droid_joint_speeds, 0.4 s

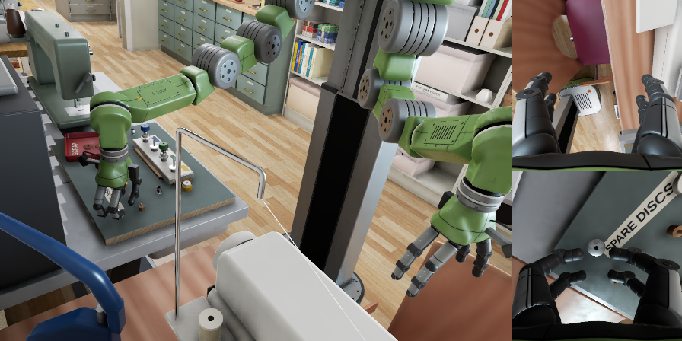R joints -12 46 17 24 147 105 -62, 659 -77 32, 0 0 -100, -75 -66 1, 32, tips 18 -24 131, 18 24 130, -18 24 130, -18 -24 130. L joints 53 -17 91 42 112 158 -137, 333 527 181, 0 0 -100, 96 -28 0, 126, tips 18 74 147, 18 -74 147, -18 -74 147, -18 74 147. Torso joints 674. Base. Camera 904 659 625, -58 -63 -52, -78 61 12

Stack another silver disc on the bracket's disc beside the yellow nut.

[0.00, 0.09, -0.16, -0.04, 0.07, -0.15, 0.07, 0.75, 0.000, 0.000, 0.000, 0.000, 0.000, 0.000, 0.000, 0.000, 0.000, 0.000, 0.000, 0.000, 0.00, 0.00, 0.00, 0.00, 0.00, 0.00, 0.00, 0.00, 0.000, 0.000, 0.000, 0.000, 0.000, 0.000, 0.000, 0.000, 0.000, 0.000, 0.000, 0.000, 0.000, 0.000, 0.000, 0.000]
